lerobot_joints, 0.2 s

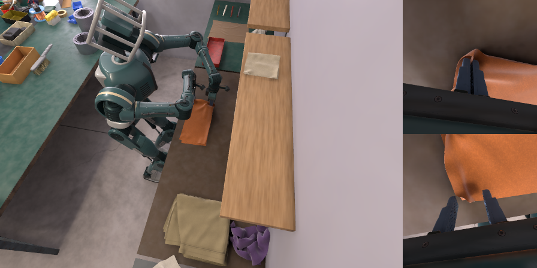R joints 77 -16 -102 83 72 -84 102, 320 160 813, 12 -4 -99, 0 -100 4, 42. L joints 74 40 -93 99 81 -78 -121, 440 159 806, -6 -5 -100, 0 -100 5, 2. Torso joints 369. Base. Camera 536 -771 1929, -9 52 -85, 99 17 0
{"right_j1.pos": 76.8, "right_j2.pos": -15.9, "right_j3.pos": -102.0, "right_j4.pos": 83.2, "right_j5.pos": 71.9, "right_j6.pos": -84.0, "right_j7.pos": 101.9, "right_grip.pos": 38, "left_j1.pos": 74.1, "left_j2.pos": 40.2, "left_j3.pos": -92.8, "left_j4.pos": 98.5, "left_j5.pos": 80.5, "left_j6.pos": -78.4, "left_j7.pos": -121.0, "left_grip.pos": 2, "t1.pos": 369.0, "forward.pos": 0.0, "left.pos": 0.0, "turn_left.pos": 0.0}

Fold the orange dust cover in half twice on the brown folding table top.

{"right_j1.pos": 76.8, "right_j2.pos": -16.1, "right_j3.pos": -102.0, "right_j4.pos": 83.1, "right_j5.pos": 71.8, "right_j6.pos": -84.0, "right_j7.pos": 102.1, "right_grip.pos": 44, "left_j1.pos": 74.1, "left_j2.pos": 40.2, "left_j3.pos": -92.8, "left_j4.pos": 98.5, "left_j5.pos": 80.5, "left_j6.pos": -78.4, "left_j7.pos": -121.0, "left_grip.pos": 3, "t1.pos": 369.0, "forward.pos": 0.0, "left.pos": 0.1, "turn_left.pos": 0.0}
